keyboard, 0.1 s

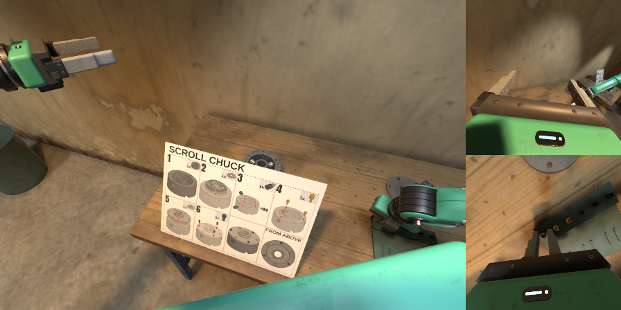R 465 652 284, 20 95 23, 76 0 -65, 18. L -248 182 407, 80 7 60, 60 -14 -79, 110. Base. Camera 690, 0 76 64, 100 0 0

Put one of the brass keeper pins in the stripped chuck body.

R> x18
